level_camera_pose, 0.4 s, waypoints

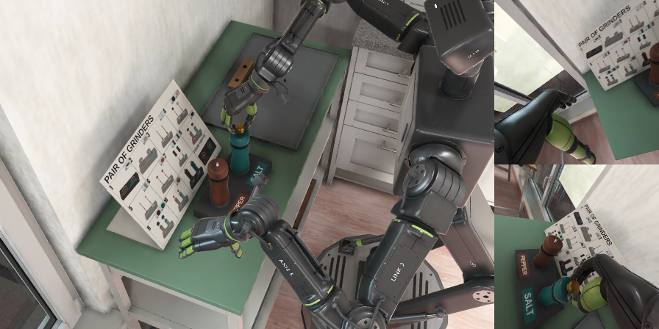R -21 1089 994, 0 100 2, -96 1 -29, 19, tips 14 29 124, 24 65 125, 6 63 125, -9 41 57, -21 40 52. L -77 1060 600, 0 100 0, 97 0 -23, 96, tips 15 12 123, 21 -106 124, 4 -106 125, -13 -107 122, -28 -104 102. Base. Camera 2085, 0 78 62, 100 0 0
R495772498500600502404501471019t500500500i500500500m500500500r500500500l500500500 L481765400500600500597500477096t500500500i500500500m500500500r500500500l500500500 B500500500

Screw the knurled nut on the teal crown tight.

R494772498500600502412499547004t501511497i499496499m500495498r499501499l500501499
